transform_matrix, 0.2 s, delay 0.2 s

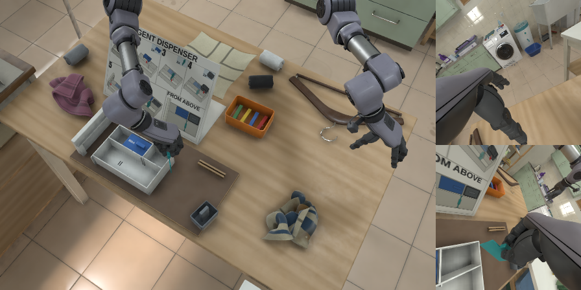R 408 -363 149, 31 -4 -95, 4 100 -2, 5, tips 14 36 125, 21 55 127, 5 56 125, -12 42 56, -28 39 51. L 590 189 224, 4 -4 -100, -62 -79 1, 96, tips 15 12 123, 26 -105 124, 5 -106 125, -16 -106 122, -40 -102 103. Base. Camera 1004 -354 1179, -49 12 -86, 23 97 0
right matrix: -0.951 0.042 0.308 0.408 0.033 0.999 -0.036 -0.363 -0.309 -0.024 -0.951 0.149; gripper: 0.005; thumb: 0.014 0.036 0.125; index: 0.021 0.055 0.127; middle: 0.005 0.056 0.125; ring: -0.012 0.042 0.056; little: -0.028 0.039 0.051
left matrix: 0.786 -0.617 0.043 0.590 -0.615 -0.787 -0.043 0.189 0.061 0.007 -0.998 0.224; gripper: 0.096; thumb: 0.015 0.012 0.123; index: 0.026 -0.105 0.124; middle: 0.005 -0.106 0.125; ring: -0.016 -0.106 0.122; little: -0.040 -0.102 0.103
base: 0.000 0.000 0.000

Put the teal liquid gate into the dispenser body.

right matrix: -0.905 0.330 0.268 0.401 0.312 0.944 -0.109 -0.406 -0.289 -0.015 -0.957 0.149; gripper: 0.000; thumb: 0.017 0.054 0.118; index: 0.020 0.041 0.122; middle: 0.005 0.049 0.122; ring: -0.012 0.043 0.056; little: -0.028 0.040 0.051
left matrix: 0.786 -0.616 0.044 0.590 -0.615 -0.787 -0.043 0.189 0.061 0.007 -0.998 0.224
